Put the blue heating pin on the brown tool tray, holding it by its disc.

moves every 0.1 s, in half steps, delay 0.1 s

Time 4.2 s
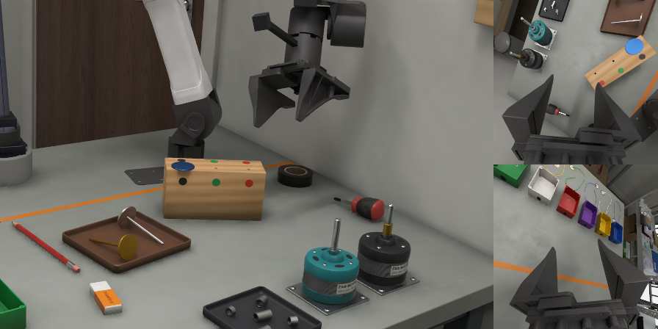C520 R375598465544561434467442425075 L520587547499579439428542555075

hold
L496500502502508495500
L493500504505522488497
L488502507508540477500
L482504508511556466497
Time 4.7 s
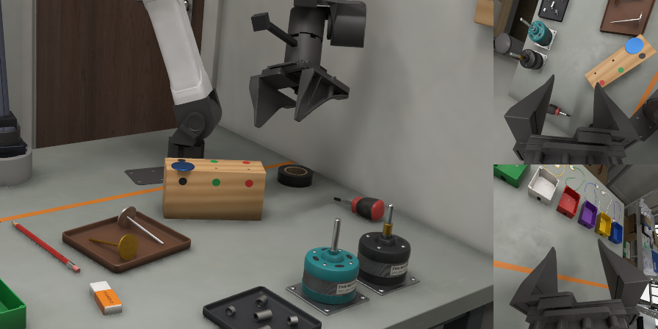C520 R375598465544561434467442425075 L519587547498579439432544558072

L477504508512572455500
L471502509513582445497
L467504511513590440500
L466504512515592439496
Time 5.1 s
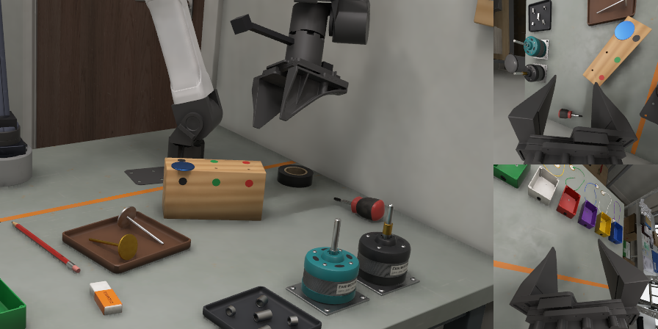C520 R375598465544561434467442425075 L517588547496582442457551575066

L470504512513594436500
L479502507512592430497
L477508508512592430500
L472518511512590434496
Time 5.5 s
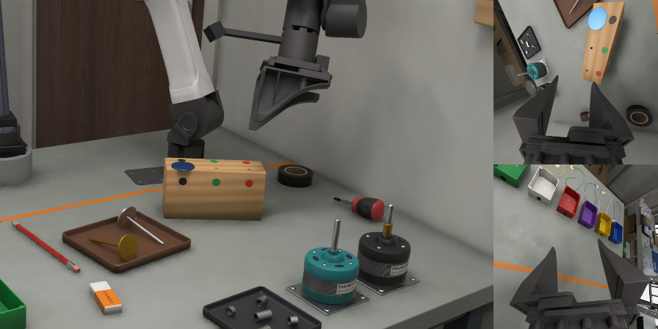C520 R375598465544561434467442425075 L510589547494586449510551585059

L469522510513590436500
L467522511514588438495
L464522509516586438500
L464520509516584438495
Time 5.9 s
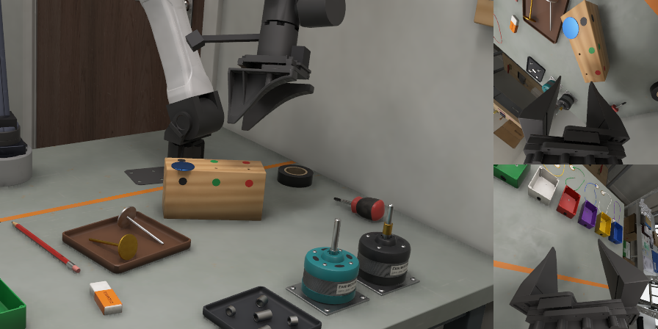C520 R375598465544561434467442425075 L503590547497589454556540573050

L462518505514580438500
L460518502511578437500
L455522497510572440500
L450528489506566444500
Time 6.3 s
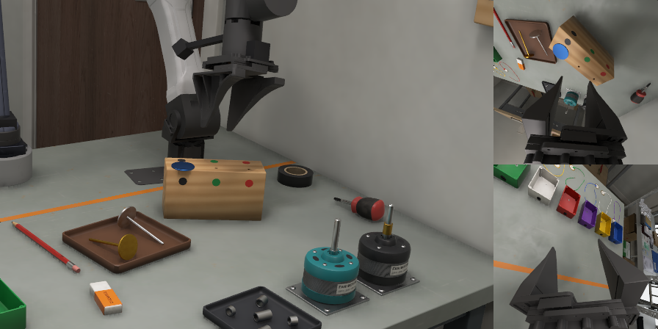C520 R375598465544561434467442425075 L495592546501591458585521548045

L453538485504554454500
L463548482503536469500
L477548483503518480500
L492536486
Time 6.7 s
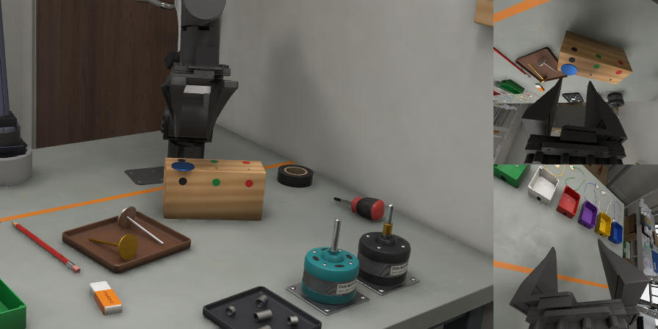C520 R375598465544561434467442425075 L486596546505592460598503518045

L500524488501498493500
hold
hold
hold
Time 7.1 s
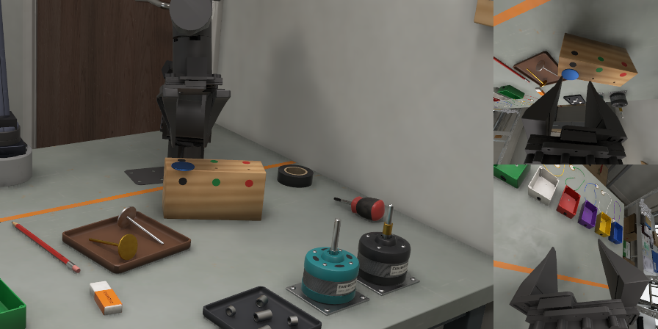C520 R375598465544561434467442425075 L485599545507592461599499517045

L502510495
L495512487499500503500
L488516479497500506500
L485524469496500509500
L484532463497500511500
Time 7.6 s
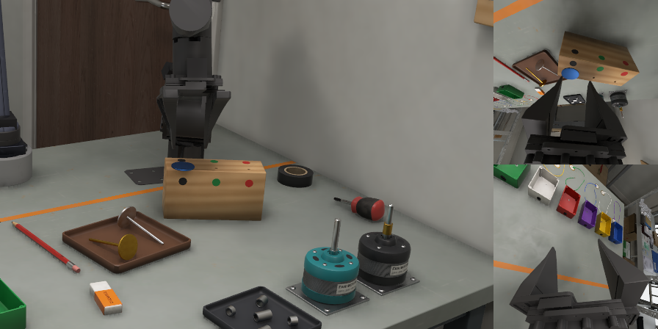C520 R375598465544561434467442425075 L485600544507592460599500517045

L488538466498502508500
L494540472
L497532481498502505500
L499524489
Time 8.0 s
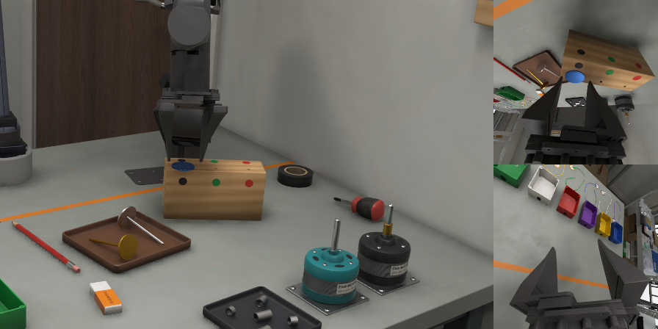C520 R375598465544561434467442425075 L484605540504592461599503516045

hold
hold
L501508490498502501497
L503504489496500500500
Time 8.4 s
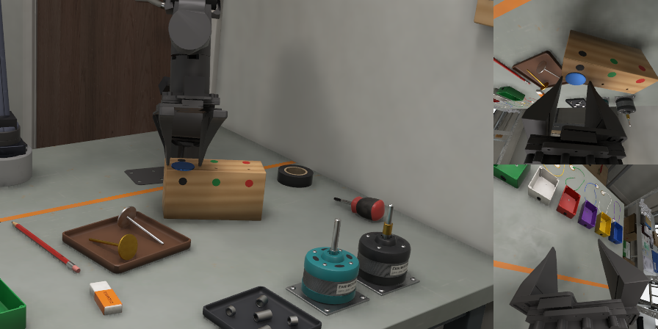C520 R375598465544561434467442425075 L484605540503592460599503516045

L502502487496500500497
hold
L502504495498500501497
L502504495
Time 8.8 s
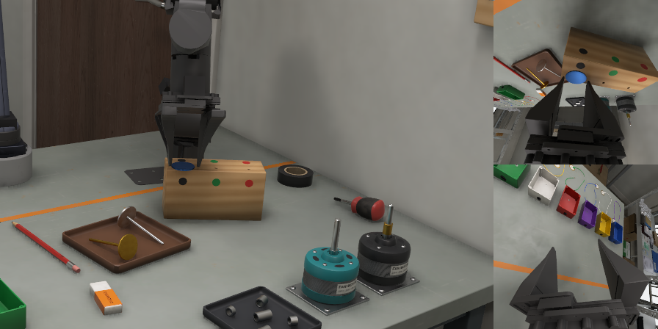C520 R375598465544561434467442425075 L484605539504591459599503517036

L502504495498500501497
hold
L503504496500500500497
hold
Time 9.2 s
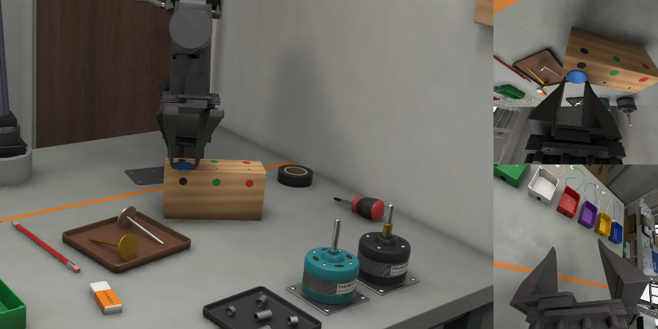C520 R375598465544561434467442425075 L484605539503591459599504517034

hold
L503486505503500501500
L503466514507500501500
L502442517
L503418519507500501500
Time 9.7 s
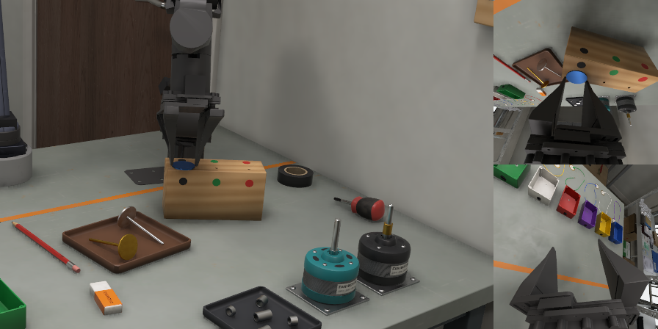C520 R375598465544561434467442425075 L484602539503591459598504517034

L503406519507498501500
L504406516509494500500
L500414509509480500500
L495424498506462499500
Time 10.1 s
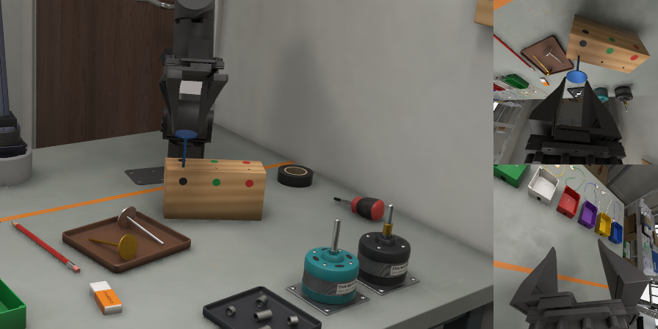C520 R375598465544561434467442425075 L484589538504591458598504518034

L479446479504440500500
L463468461501420502500
L446492443502406504500
L437510427500396504500
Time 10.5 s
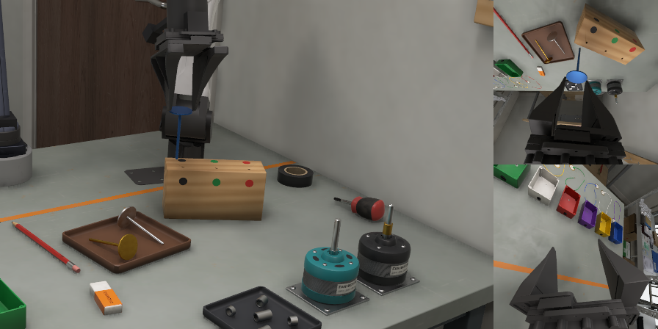C520 R375598465544561434467442425075 L480582535510591460594505535034

L430524418499392503500
L427532412496392502500
L430540415496400500500
L437544423496408500500
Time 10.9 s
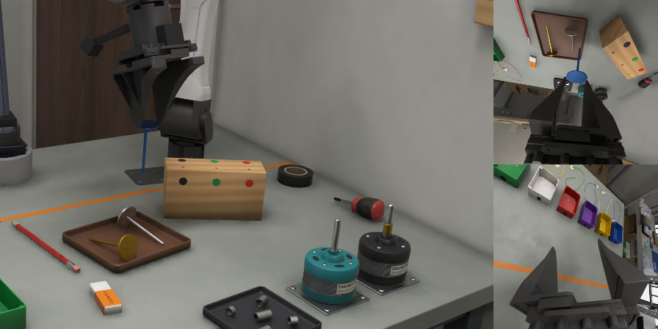C520 R375598465544561434467442425075 L468587522524593472569504572034

L448544430494424501500
L458540441492440502500
L471528456
L483518468
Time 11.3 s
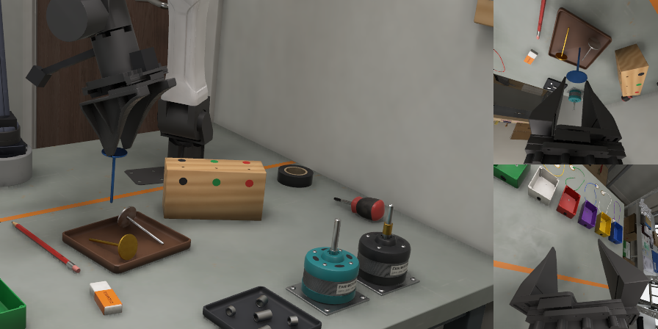C520 R375598465544561434467442425075 L461595515531593480545504589034

hold
hold
hold
hold
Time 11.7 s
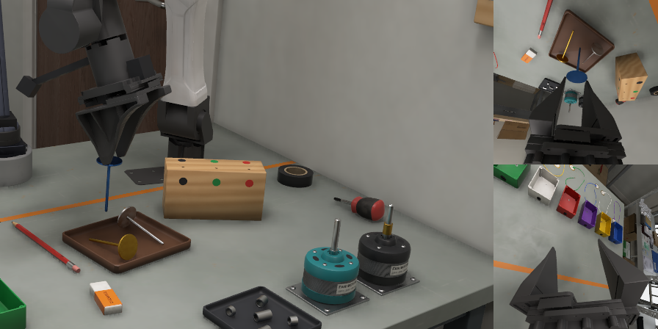C520 R375598465544561434467442425075 L460596514532593481540505591034

L495520487498500501500
L499542489503502505500
L505564488504502507500
L515586490507502508500
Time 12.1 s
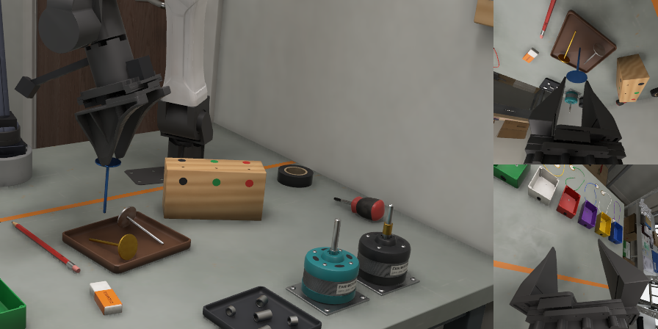C520 R375598465544561434467442425075 L460598513531593480540506591034

L532588483507502508500
L549580469505502509500
L563570456
L571566452498504505500
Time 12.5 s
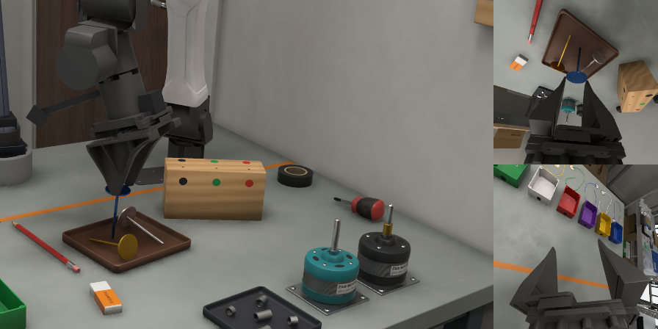C520 R375598465544561434467442425075 L467607512530594484538504592034

L564580455498504505500
L550590463
L532588475501506506500
L516578487502504504500
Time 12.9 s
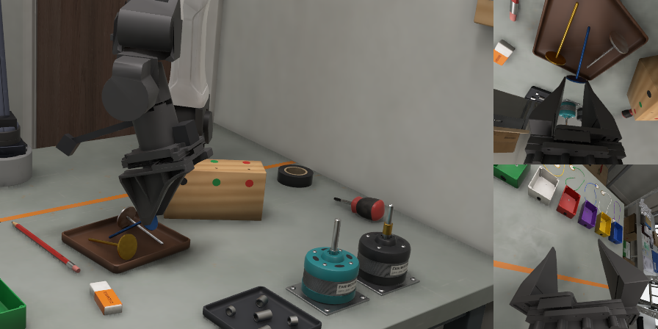C520 R375598465544561434467442425075 L477615507529594485537504593034

L503562494502504504500
L497544499
L498530501
L498528501502502504500
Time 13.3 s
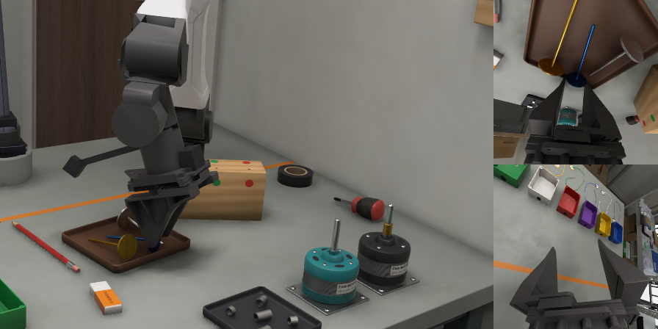C520 R375598465544561434467442425075 L478621507529595485538503593034

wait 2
L498512501501500502500
L500500500498500501512
L500498500
hold
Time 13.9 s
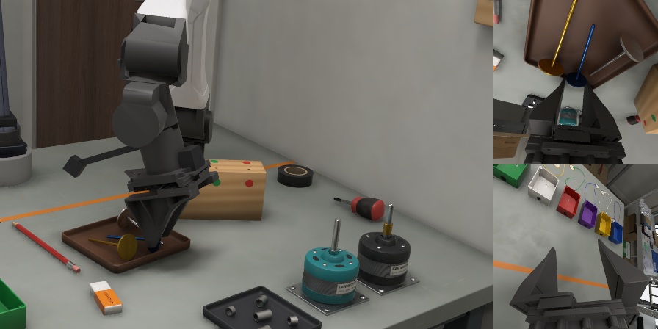C520 R375598465544561434467442425075 L478621507529595485538503592046

hold
L500496500
L498478501498498501500
L496458502
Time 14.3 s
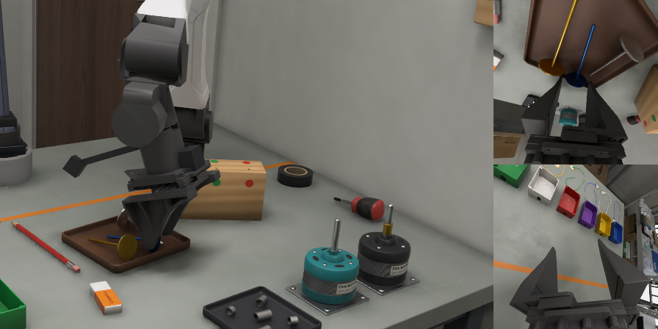C520 R375598465544561434467442425075 L478621507529594485538503592046

L497436506497496499500
L499414507495494496507
L495394507492494493500
L491384512491494489510
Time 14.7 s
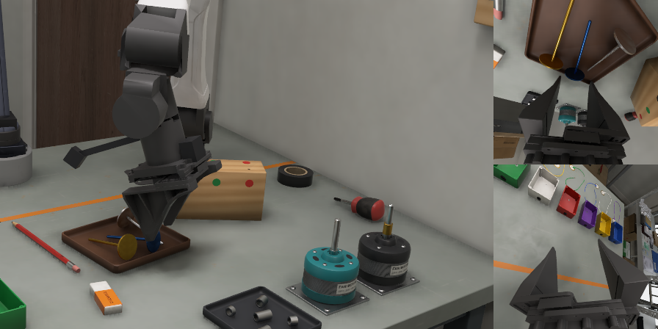C520 R375598465544561434467442425075 L478615507529594485537503593053

L481390515489496483500
L474402519489496481500
L474422519489496481500
L477440517490498482500
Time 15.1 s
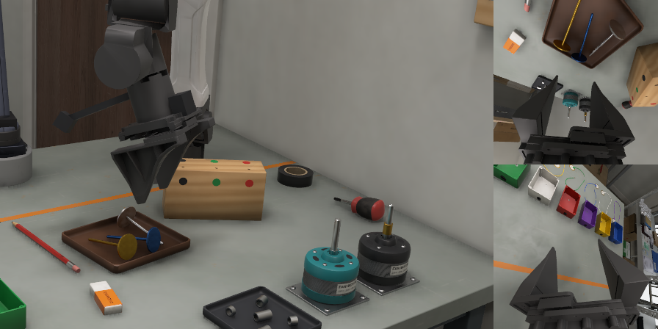C520 R375598465544561434467442425075 L473602508534592480538506592060

L490456510
L499466507
hold
hold
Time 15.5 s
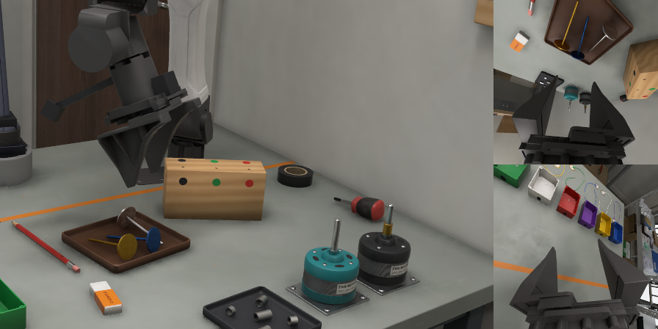C520 R375598465544561434467442425075 L471599509538590480539504592060

hold
hold
hold
hold
